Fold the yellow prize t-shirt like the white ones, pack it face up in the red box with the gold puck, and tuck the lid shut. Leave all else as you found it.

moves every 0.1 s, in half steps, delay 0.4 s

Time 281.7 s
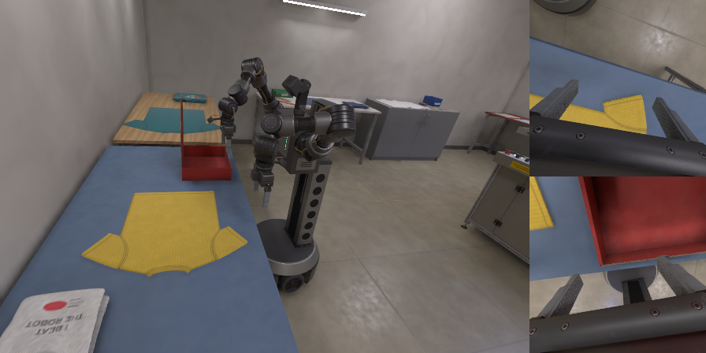C527 R464630578500600500467500594110e487534638 L513636474500600500533500406110e574552479

hold
R500496500 L500496500
R500490500e500490500 L500490500e500490500
R500478500e500478500 L500478500e500478500
R499466502e498464499 L499466502e500466500
R501458503e500458500 L501458503e500458500
R500448500e503452502 L502448501e501452503
R500446500e503452502 L502444501e502450504
R500446500e503452502 L500446500e501450503
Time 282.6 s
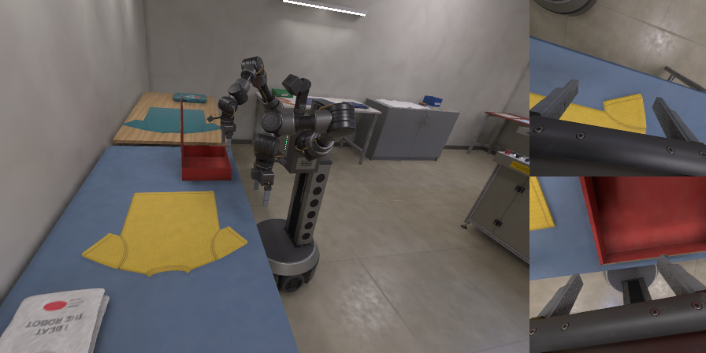C527 R464628578500600500467500594110e487532638 L513635474500600500533500406110e574550479

R502452501e501454503 L500452500e500454500
R500456500e500456500 L498458499e498456499
R499458502e498456499 L500456500e500456500
R499454502e500454500 L500454500e500454500
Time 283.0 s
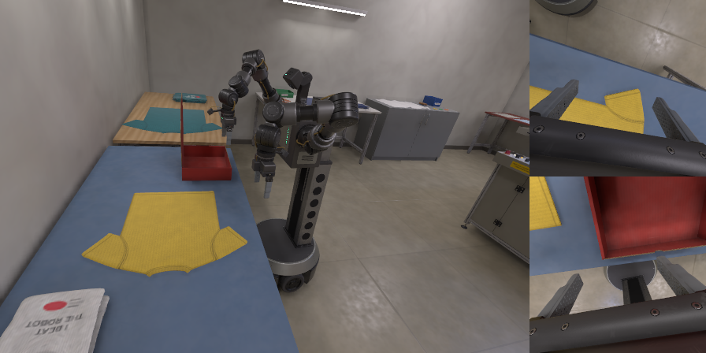C527 R464619578500600500467500594110e488524639 L513626474500600500533500406110e574541479

R502456501e500454500 L500454500e500454500
R502454501e500454500 L500454500e500456500
R500456500e498456499 L500456500e500456500
R498454499e500456500 L499454502e500456500
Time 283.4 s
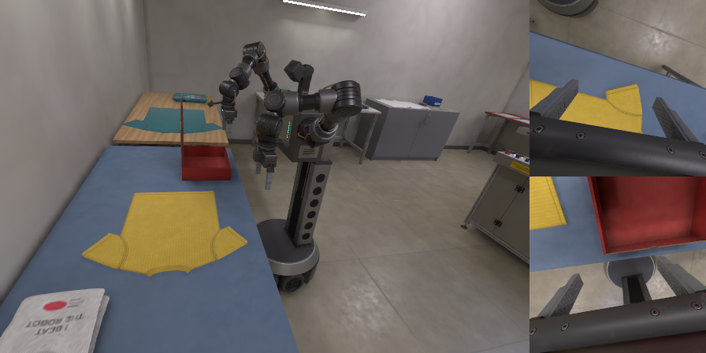C527 R464609578500600500467500594110e488515639 L513615474500600500533500406110e574532479

R500458500e498456499 L499456502e500456500
R500456500e500454500 L500454500e500454500
R502456501e500454500 L502456501e500454500
R499452502e500454500 L502454501e500454500
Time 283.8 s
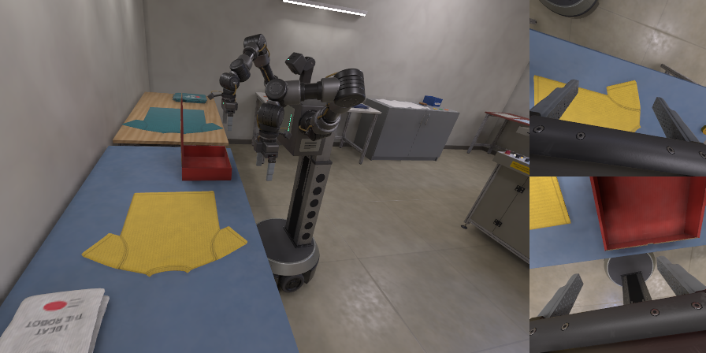C527 R464600578500600500467500594110e488505639 L513606474500600500533500406110e574523479

R499452502e500454500 L500452500e500454500
R500452500e500454500 L500452500e500454500
R500456500e500454500 L500456500e500456500
R500456500e500456500 L500456500e500456500
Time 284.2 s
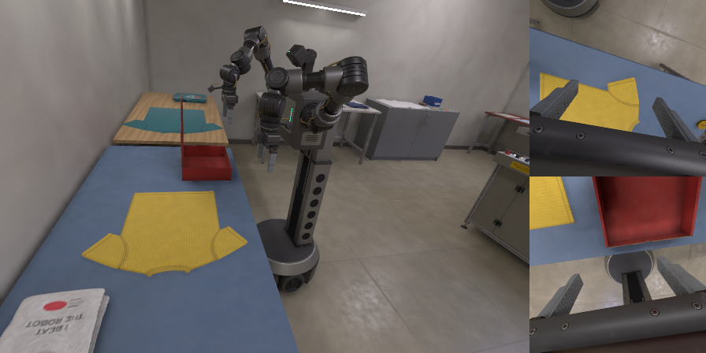C527 R464591578500600500467500594110e488497639 L513597474500600500533500406110e574514479

R500458500e498456499 L500458500e498458499
R502466501e495458497 L499466502e498460496
R502478501e495468497 L501478503e499472494
R499490502 L500490500
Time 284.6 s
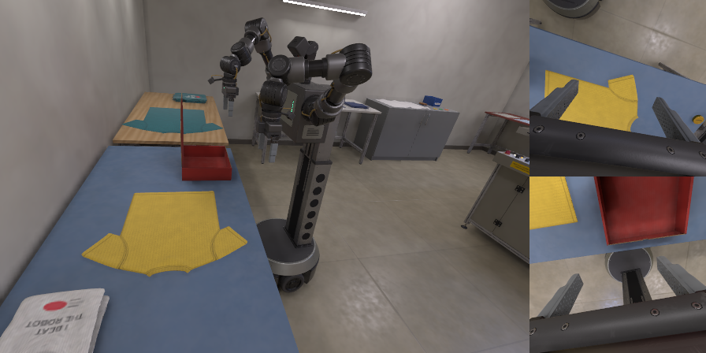C527 R464583578500600500467500594110e488488639 L513589474500600500533500406110e574505479

hold
L500498500
hold
R502498501
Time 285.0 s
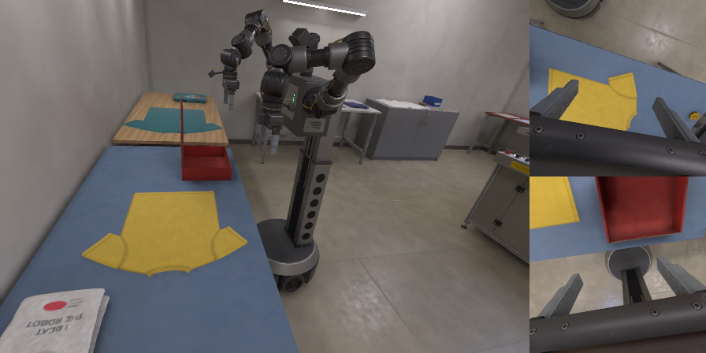C527 R464575578500600500467500594110e487480638 L513581474500600500533500406110e573497479

hold
hold
L501500498
L508502495502502501500
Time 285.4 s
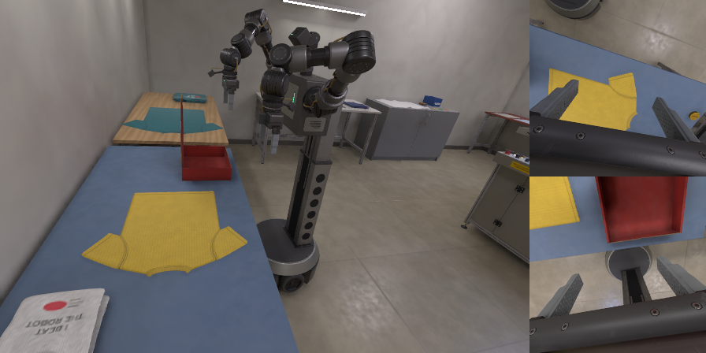C527 R464575578500600500467500594110e487479638 L513581474500600500533500406110e574497479

L514502492502506504500
L518504490502508504500
L522506488504510505500e533512492
L527512486506512506500e540516492
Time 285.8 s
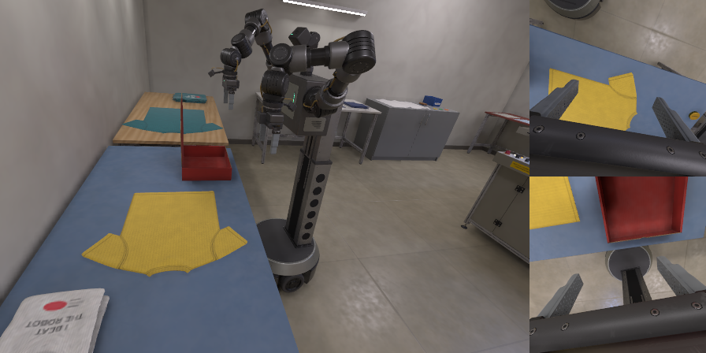C527 R464575578500600500467500594110e487479638 L513581474500600500533500406110e574497479

L532516487506514509500e550524488
L533522488505518510500e554534484
L534526490507522511500e557542484
L534532495509526512500e555550482
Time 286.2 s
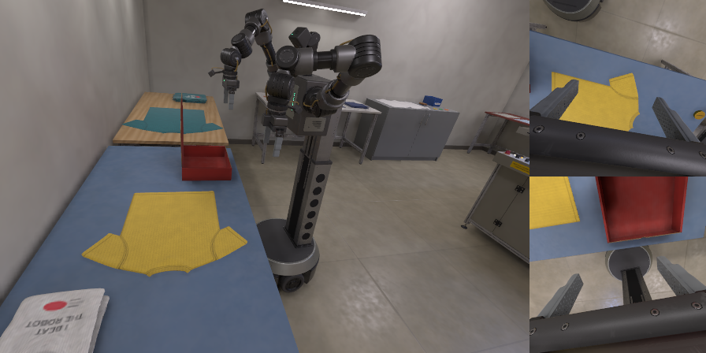C527 R464575578500600500467500594110e487479638 L517582472497600503527503404110e578499477

L529540502510528514500e556558481
L523546509511532516500e550566479
L516552517512538519500e548574480
L508556526512544522500e541582479
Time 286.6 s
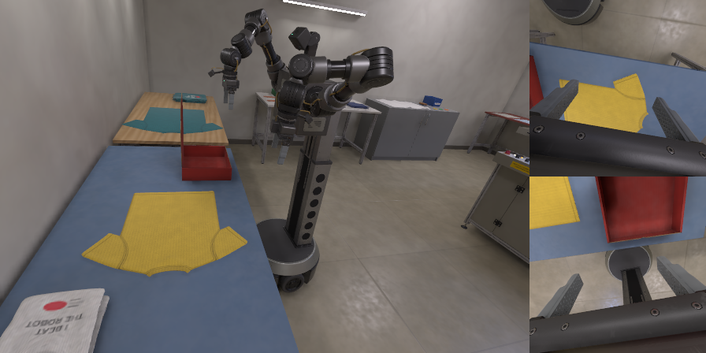C527 R464575578500600500467500594110e487479638 L523587469490599508514510401110e589506474

L497562538513548525500e533590478
L486562550511552528500e520594479
L473562563510558530500e505604477
L462556573508564533500e488602478
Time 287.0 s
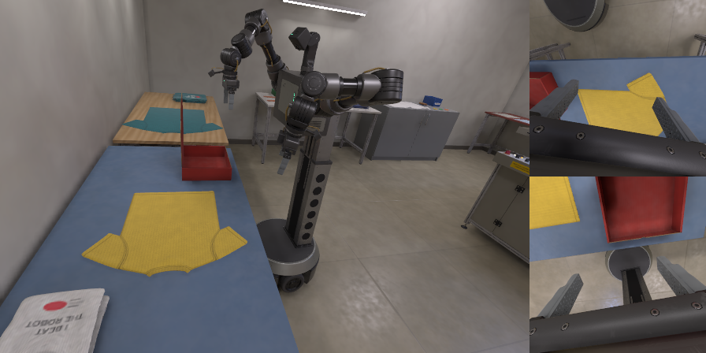C527 R464575578500600500467500594110e487479638 L527597471482596519489518402110e600518470

L451552583506568536500e473596479
L442544594504572540500
Re502500501 L437536602503576542500e438590483
L433526609499580544500e421578484
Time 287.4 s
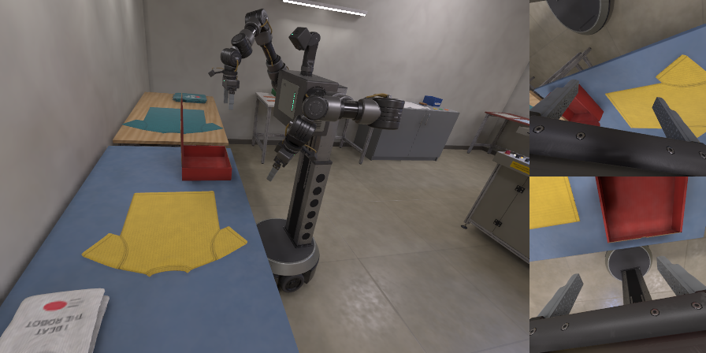C527 R464575578500600500467500594110e487479638 L524609482474590535450519415110e604537466

L431514612495582546500e406564489
L436506615492584547500e398548494
L442500617490588550500e389532497
L450494612487588551500e384516501
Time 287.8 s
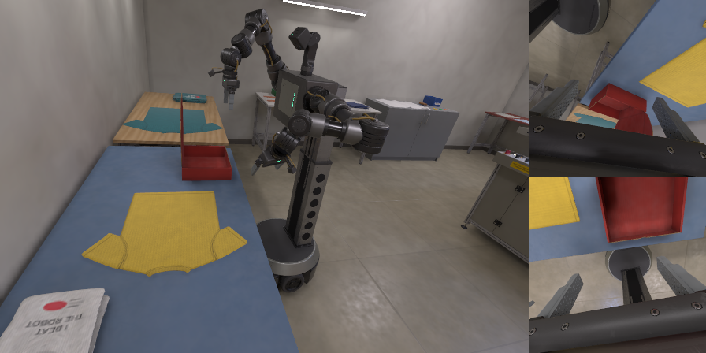C527 R464575578500600500467500594110e487479638 L513617500473581551413502451110e596556462

L457488605486588550500e385498507
L465488598482588548500e377482513
L473486589481588547500e381464518
L482488576478584543500e389450523
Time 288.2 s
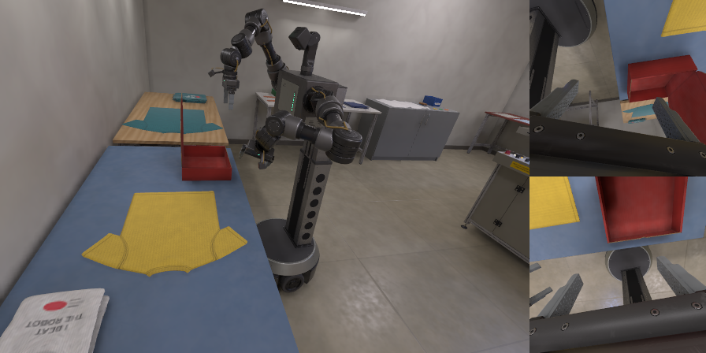C527 R464575578500600500467500594110e487479638 L500619523480577561405469508110e576567461

L488488561475582541500e396438528
L494490548474582538500e403432532
L497492536473578533500e412426540
L498492522472574530500e423416544
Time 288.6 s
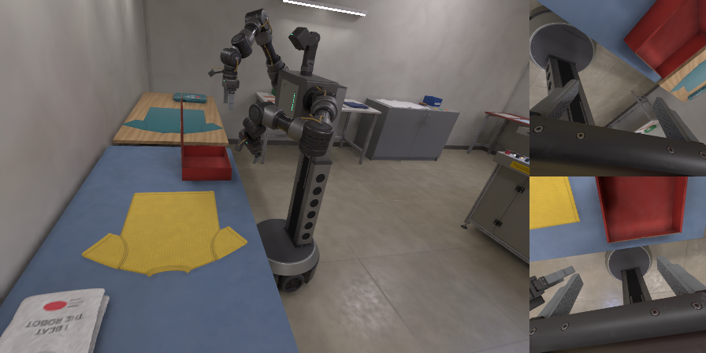C527 R464575578500600500467500594110e488479638 L494616542492580560441448562110e552564463

L498494511472570527500e435416544
L498492499472566523500e447414545
L501494491471560520500e454418547
L499492486472554515500e463422545
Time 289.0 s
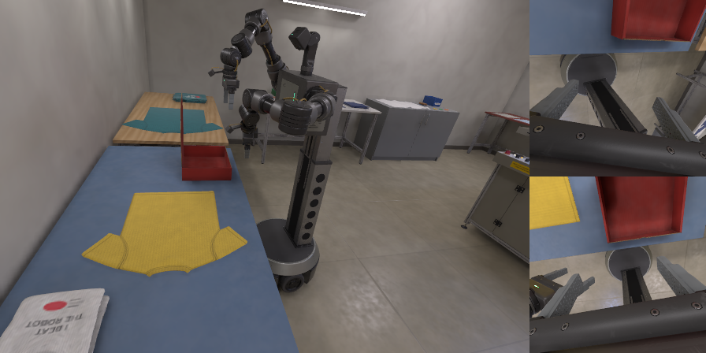C527 R464575578500600500467500594110e488479638 L492615551501589546497454589110e533551469

L498490480473550514500e470428545
R500500500 L498490477475544510500e478432543
L499490476478538510500e485436543
L499490476480532506500e490444536
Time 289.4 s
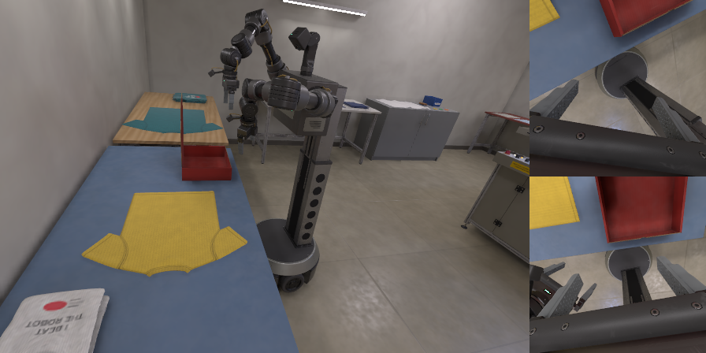C527 R464575578500600500467500594110e488479638 L492614550503596527542474587110e521534478

L498490477483526504500e493456531
L497490482486520503500e494466525
L497492486489514503500e496472521
L499494490492510502500
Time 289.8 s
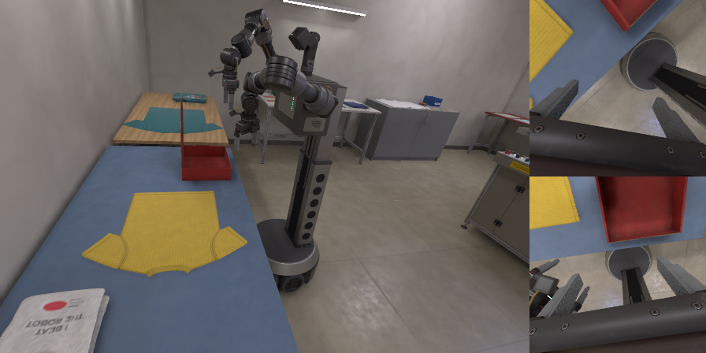C527 R464575578500600500467500594110e487479638 L492612546501599510567492573110e517521487

hold
hold
hold
hold
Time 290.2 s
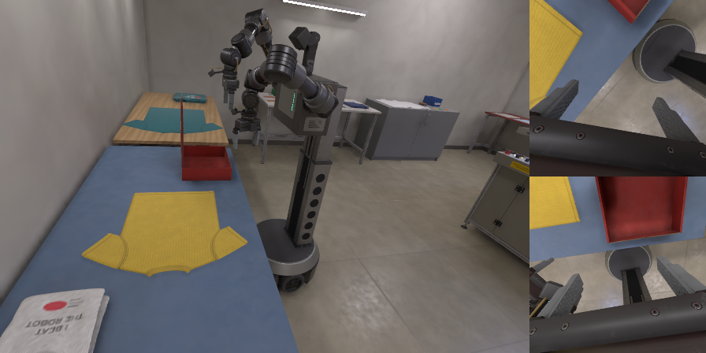C527 R464575578500600500467500594110e487479638 L491610542500600501576499564110e516513492

B500500504
B501500510
B502500518
B503500526
L502500497 B504500533
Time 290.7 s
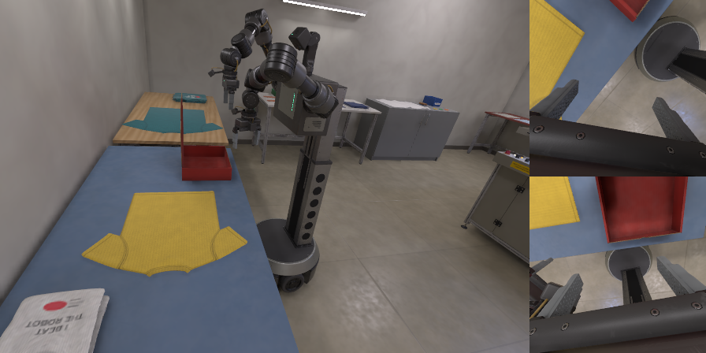C527 R464575578500600500467500594110e487479638 L491610542500600500577500563110e516512493

R502500497 B505500540
B506500546
B507500554
B507500559
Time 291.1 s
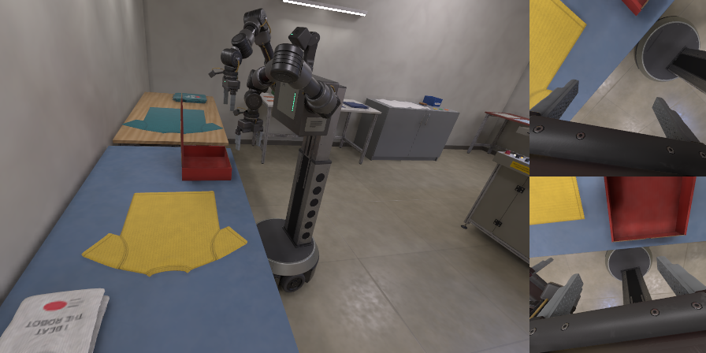C527 R466575572500600500462500592110e486479634 L495610537500600500574500568110e521512490

B507500565
R501500498 L503500499 B508501570
L503500499 B509501574
B510501578
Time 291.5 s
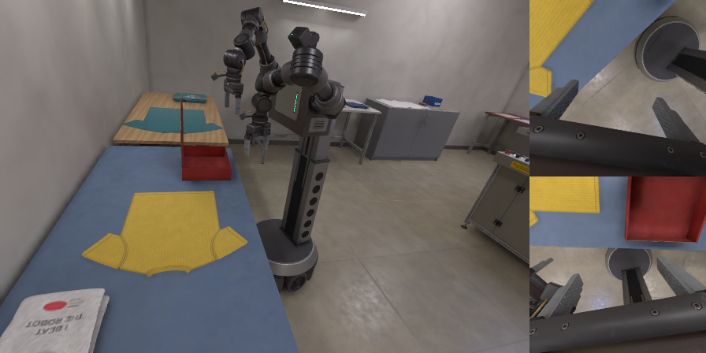C527 R471575557500600500449500586110e483479622 L506610527500600500563500577110e537512484

B510501580
B510501584
B510501585
R503498502 B510501587
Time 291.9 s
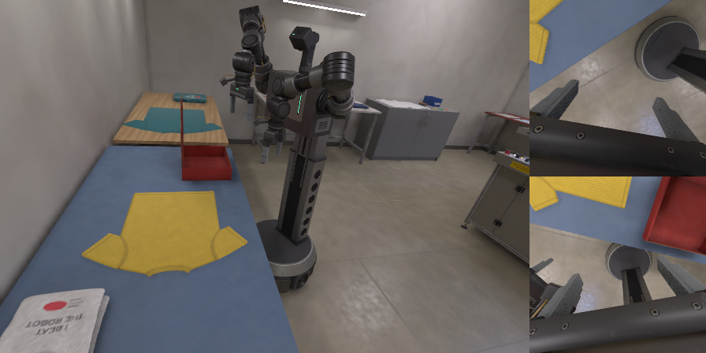C527 R484575536500600500432500574110e482479603 L524610514500600500546500589110e562512479

B510501587
L502500501 B510501587
B511501587
R500500500 B511501585
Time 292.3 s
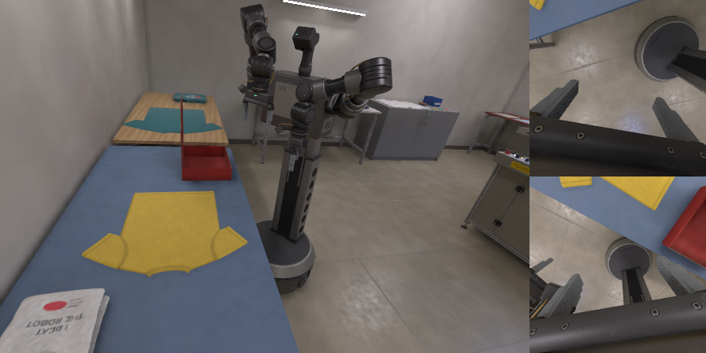C527 R503575516500600500417500555110e485479581 L547610504500600500523500597110e593512479

B510501584
B509501580
B509501577
B509501574
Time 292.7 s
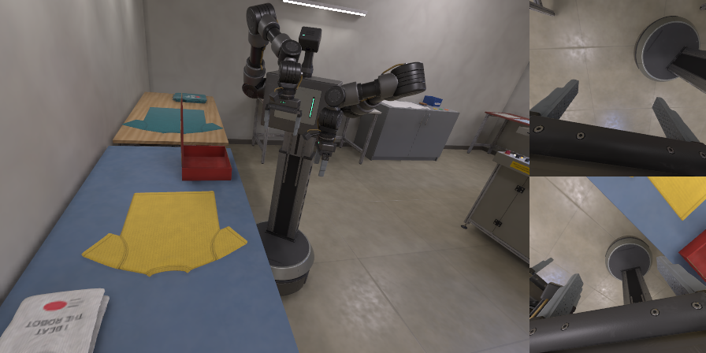C527 R525575503500600500407500535110e494479560 L571610501500600500501500600110e624512488

B508501568
R497500501 B507501563
B507501558
B506501552
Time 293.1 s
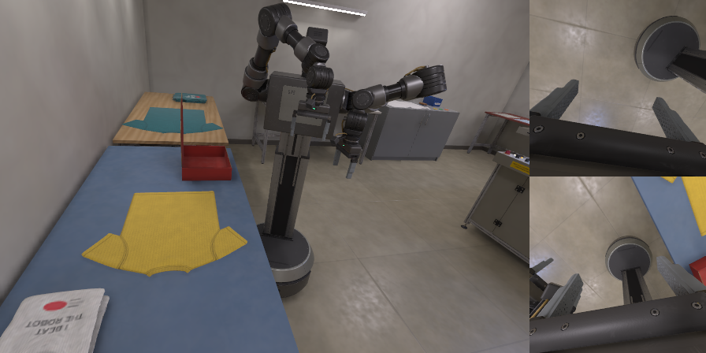C527 R554575493500600500400500510110e507479542 L598610503500600500475500597110e651512503

B505501545
L498500499 B505501539
B504501532
L497500498 B503500525
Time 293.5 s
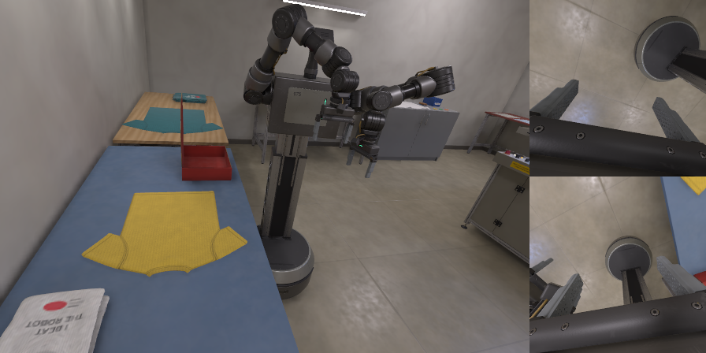C527 R575575491500600500400500491110e521479530 L617610509500600500458500591110e669512519

R497500498 B502500517
L496498500 B501500511
B501500504
B506500501
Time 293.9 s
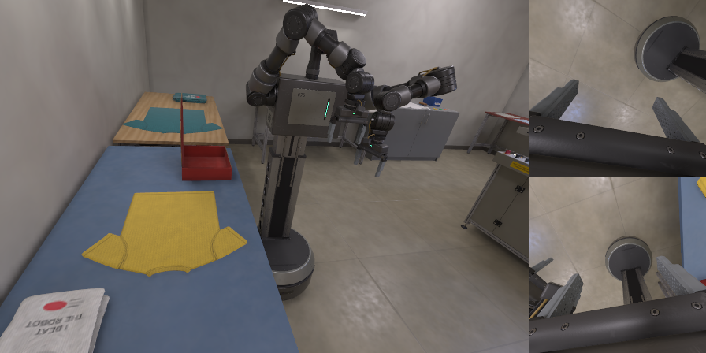C527 R587575492500600500402500481110e530479524 L627610514500600500448500586110e678512530

B514500499
B522500499
B530500498
B537500497
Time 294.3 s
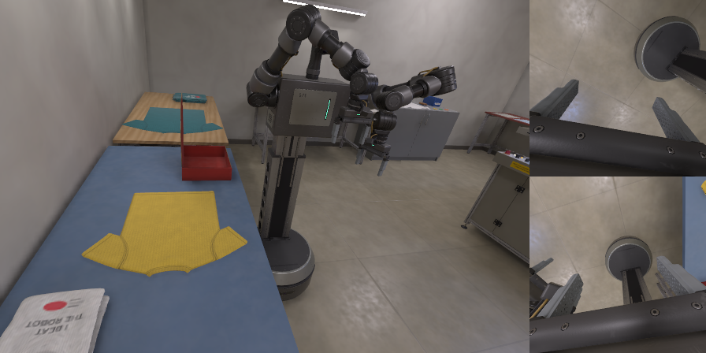C527 R590575492500600500402500478110e533479522 L629610515500600500446500584110e680512533

R499500497 B544500497
R498500499 B550500497
B557500498
B561500499
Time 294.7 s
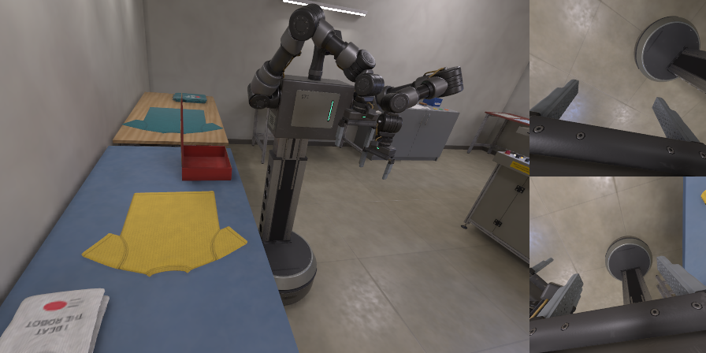C527 R592575482500600500402500478110e535479514 L631610506500600500446500584110e683512526

B566500499
B570500499
B572500500
B574500500
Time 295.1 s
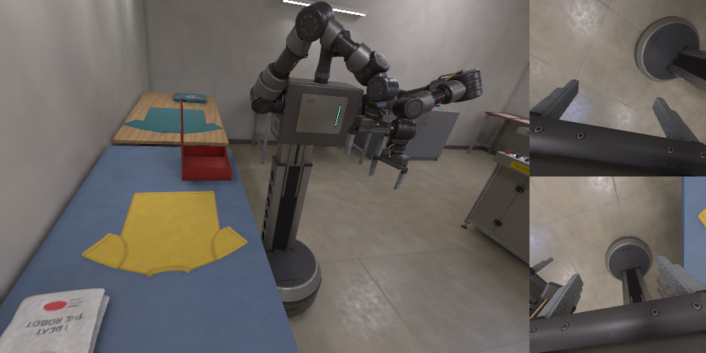C527 R596574461500600500402500478110e539479494 L635610484500600500446500584110e687512505

B574500500
B575500500
B573500500
B572500499
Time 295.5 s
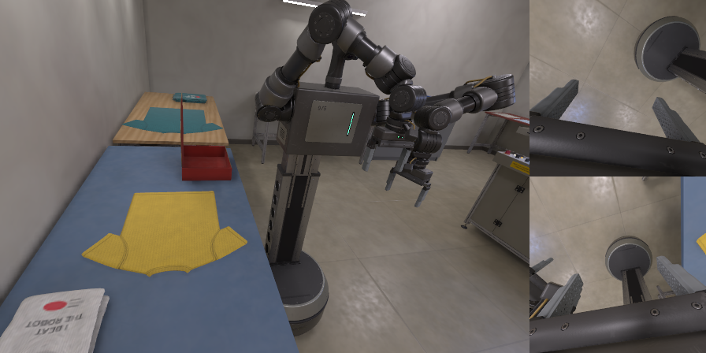C527 R603575432500600500402500478110e545479466 L642610455500600500446500584110e693512477

B570500500
B567500500
B562500500
B558500500
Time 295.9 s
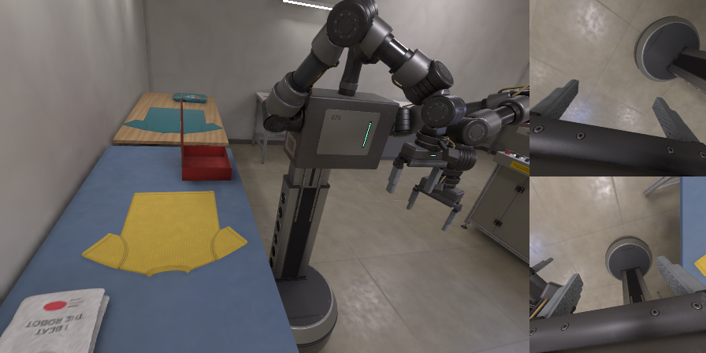C527 R609575406500600500402500478110e552479436 L648610429500600500446500584110e700512447

B552500500
B546500500
B538500500
B531500500
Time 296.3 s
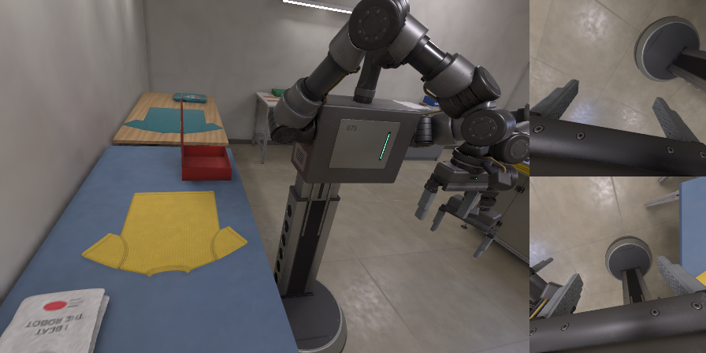C527 R615575375500600500402500478110e558479409 L655610398500600500446500584110e706512420

B524500500
B516500500
B508500500
B502500499
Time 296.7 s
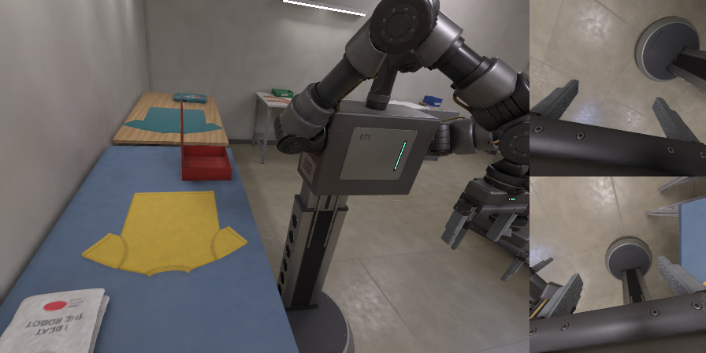C527 R619575357500600500402500478110e562479390 L659610380500600500446500584110e710512401

B500500496
B501500489
B502500482
B502500476
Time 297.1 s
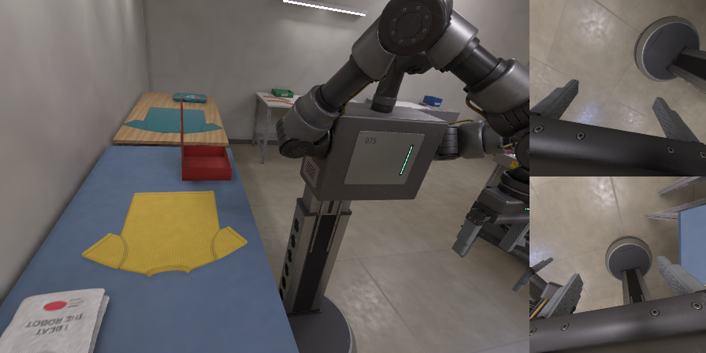C527 R620575351500600500402500479110e563479383 L660610374500600500446500584110e711512393

R496502495 B502500470
B503500464
B504500458
L497500501 B505500452
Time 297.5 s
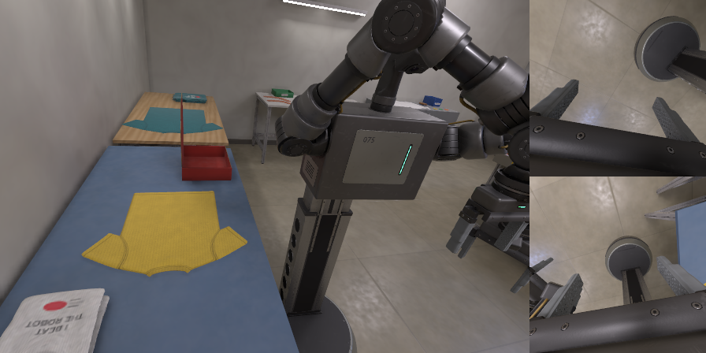C527 R616575351500600500402500482110e561479383 L656610372500600500450500586110e709512389

B505500447
B505500443
B506499438
B506499434
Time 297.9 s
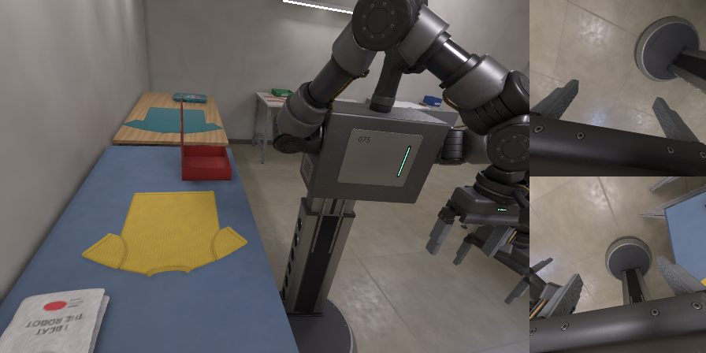C527 R606575347500600500400500491110e553479385 L648610365500600500458500591110e702512376

L499498502 B507499430
R497500501 B507499426
B507499423
B507499420
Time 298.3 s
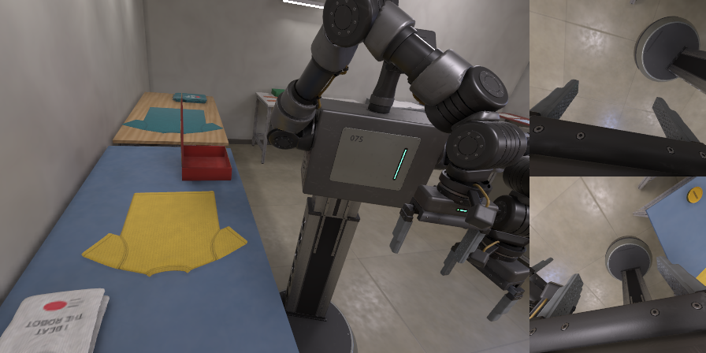C527 R584575344500600500401500510110e542479390 L629610353500600500476500597110e686512357

B508499418
B508499416
R499498502 B508499415
B508499413
